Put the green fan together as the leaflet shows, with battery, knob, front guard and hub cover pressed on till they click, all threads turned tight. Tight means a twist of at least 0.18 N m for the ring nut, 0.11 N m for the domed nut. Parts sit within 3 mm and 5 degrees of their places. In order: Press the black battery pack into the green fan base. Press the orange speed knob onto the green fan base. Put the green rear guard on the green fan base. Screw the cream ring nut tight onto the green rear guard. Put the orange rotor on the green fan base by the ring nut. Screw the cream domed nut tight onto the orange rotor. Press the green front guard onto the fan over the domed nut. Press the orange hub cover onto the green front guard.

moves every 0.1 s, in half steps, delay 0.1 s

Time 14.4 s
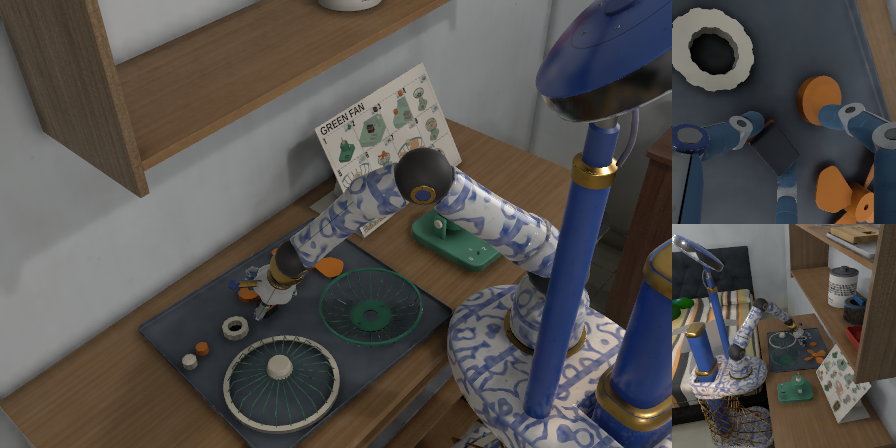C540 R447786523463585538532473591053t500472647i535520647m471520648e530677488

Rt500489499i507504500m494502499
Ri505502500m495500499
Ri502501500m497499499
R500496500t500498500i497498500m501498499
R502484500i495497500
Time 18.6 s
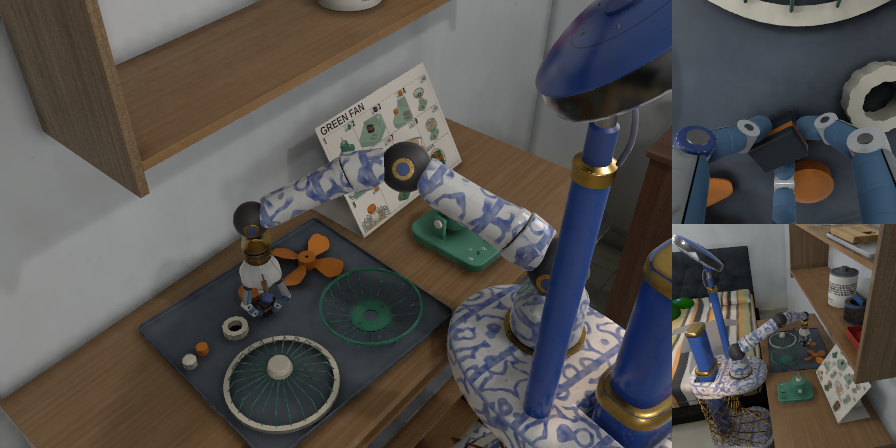C540 R449788523500600500403500525023t500480646i517510645m483511646e526697522

R500484500t500532478i462478466
R506470502t500531479m538475464
R530454504
R559442507
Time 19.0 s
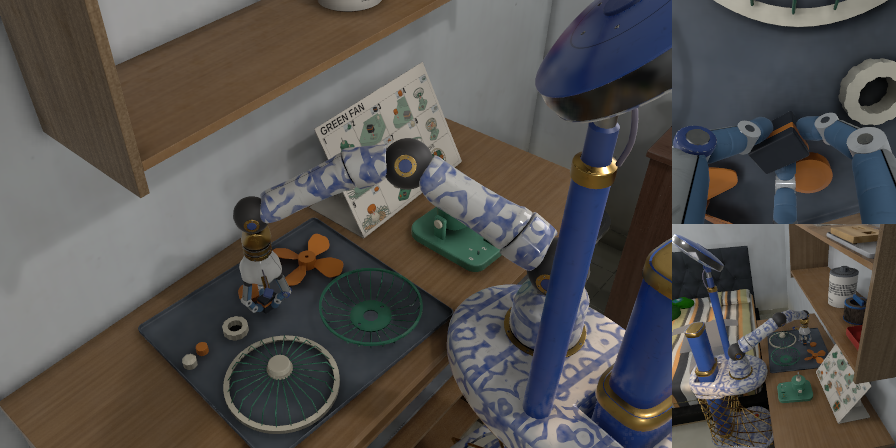C540 R450784523500600500403500525023t500481645i517510645m483511646e526696522

R589440513
R612444515498502498500
R624450520
R628454524e604420502
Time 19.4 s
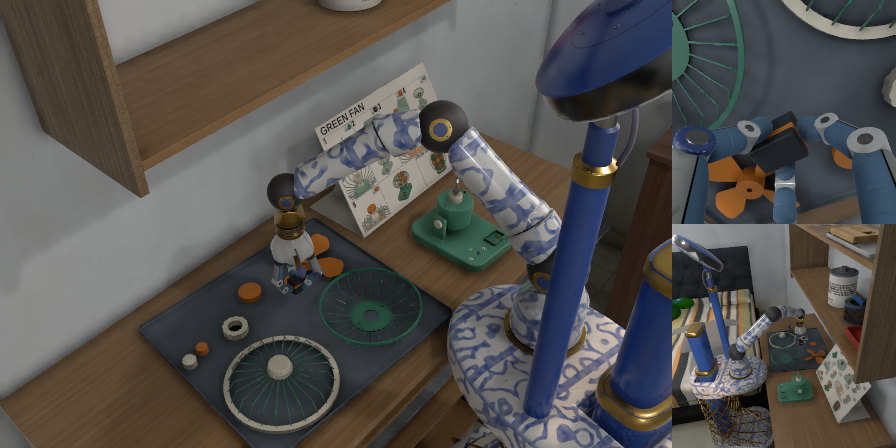C540 R470772525499600500403499526023t500481645i516510645m483511646e542678525

R629460528500502498500e606428494
R629464532
R629468534498502496500
R627470538498502496500
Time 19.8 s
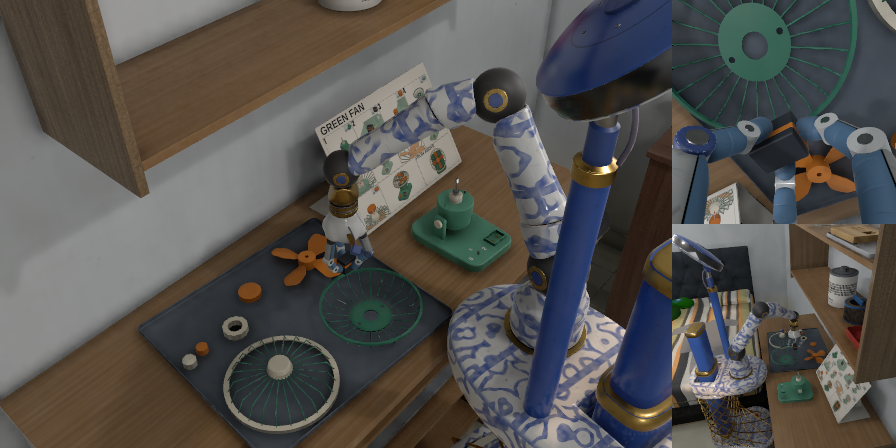C540 R498764531499600501404499527023t500481645i516510645m483511646e565661523

R626474542500502498500
R626478544500502498500
R624480548498502498500
R623484552498502498500i462479466m538474464
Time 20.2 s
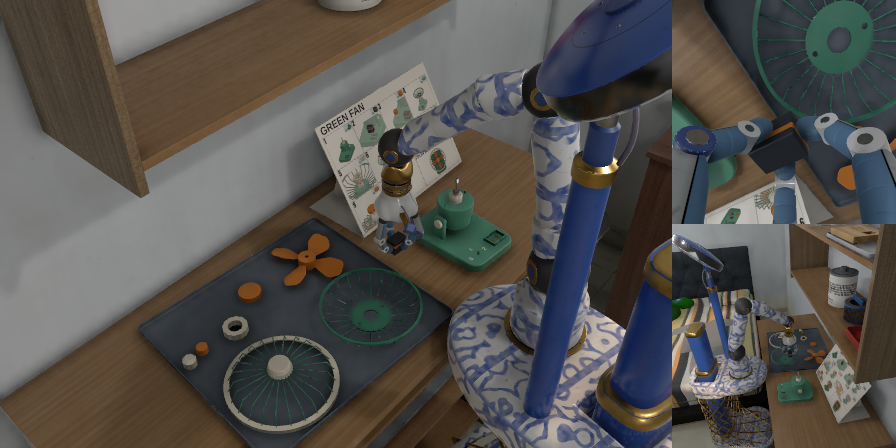C540 R525759540499600500404499528023t500481645i516510645m483511646e583651509

R623488556500502498500
R621492561
R618498565500502498500
R616506567
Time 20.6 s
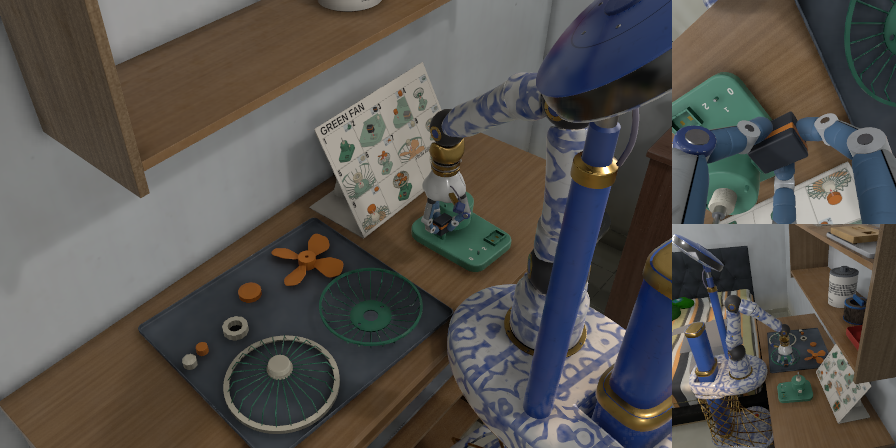C540 R551757552499600500404500529023t500481645i516510645m482511646e589648496

R614518569500502500500
R608530570
R591546561
R568558547
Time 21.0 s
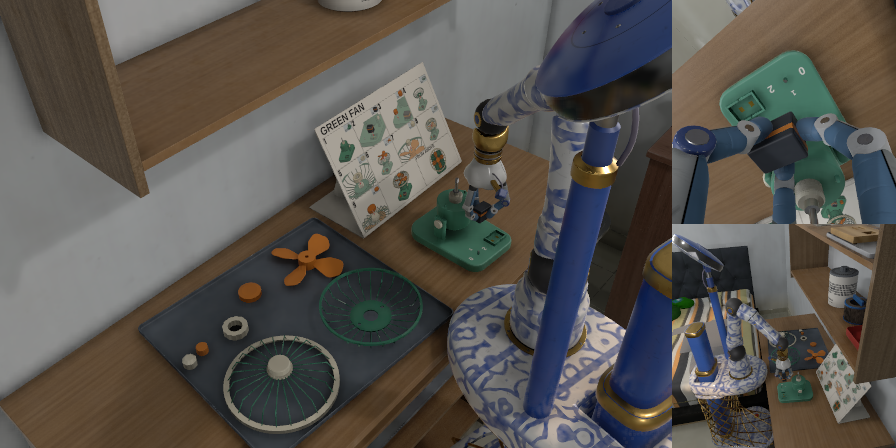C540 R575762566499600499405499531023t500481645i516510645m482511646e594649503

R538556527e529518556
R515548513
R504532504502500498500
R502518502
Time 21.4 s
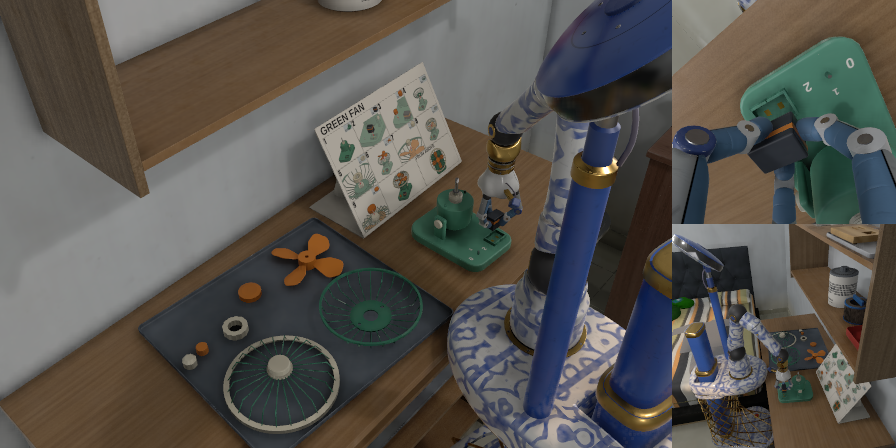C540 R582773571499600499405500530023t500481645i516510645m482511646e600653516

R502508500
hold
R498500500
hold
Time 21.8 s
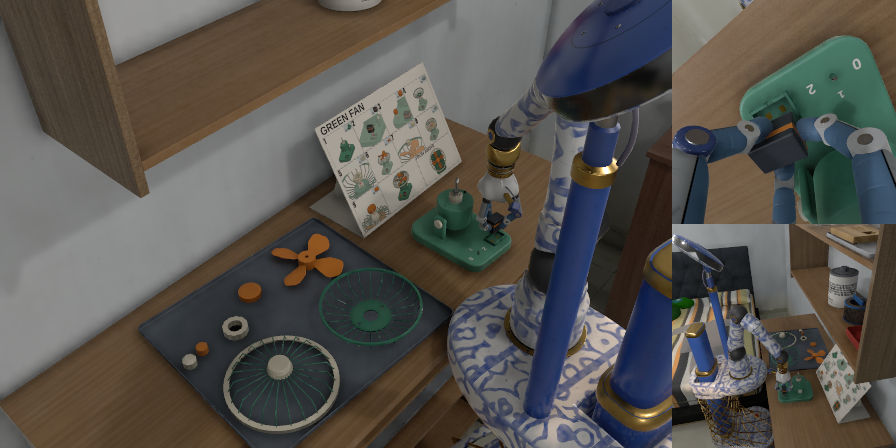C540 R583775571500600500405500531023t500481645i516510645m482511646e600653518

R500502500
R504512498502498500500
R508522495
R508526495500498500500i463478467m538474463
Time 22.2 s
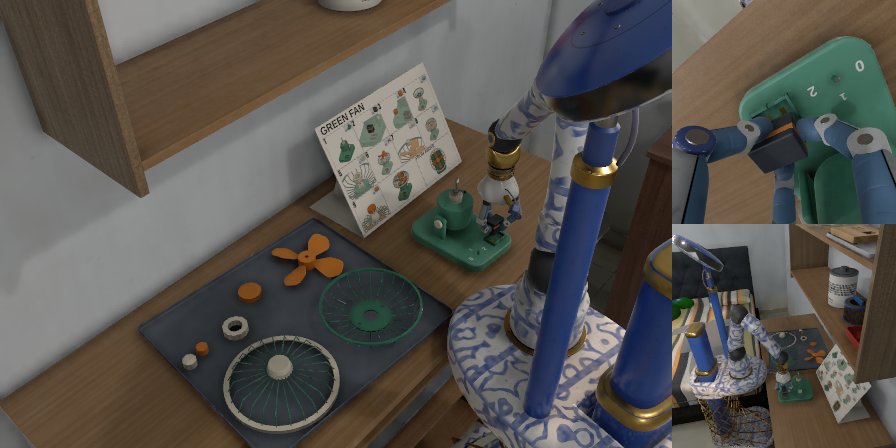C540 R583777571500600500405500530023t500481645i516510645m482511646e600654518

R504526498
R502524500
R500520500
R500522498i464479469
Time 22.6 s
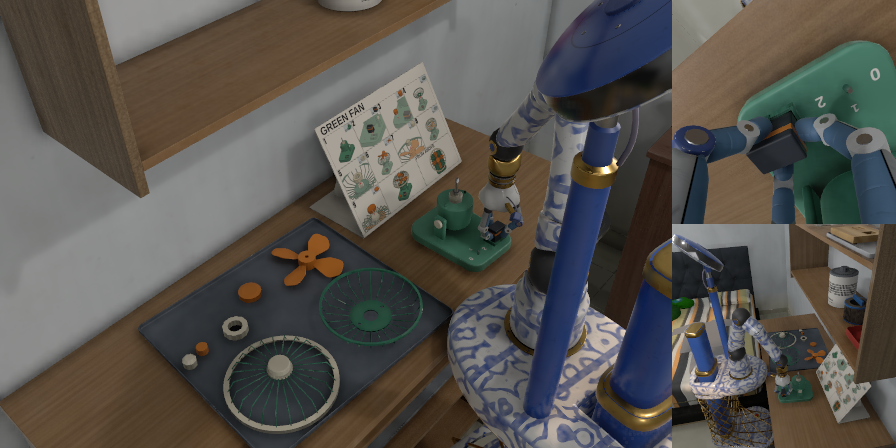C540 R584782571500600500404500529023t500480645i515509644m482510645e601655522

R500528498
R500532498i463479467m540478466
R500532500
R500534500
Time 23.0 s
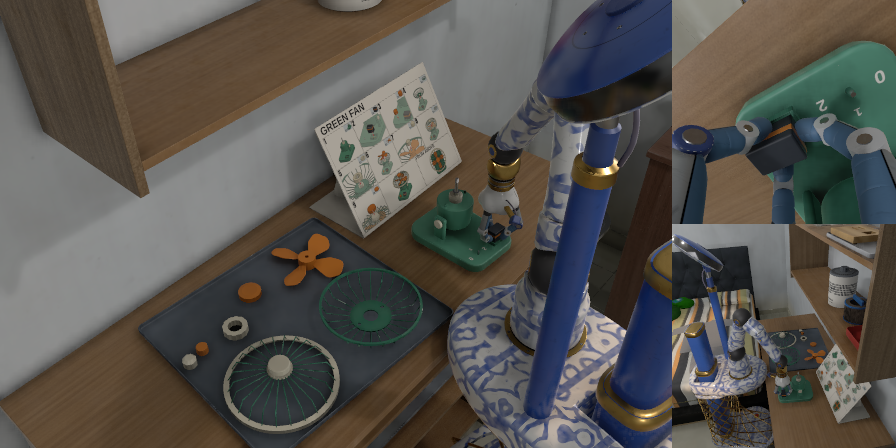C540 R584783571500600501404500529023t500480644i515509644m482510644e600656524

hold
R498502504500500500500
hold
hold
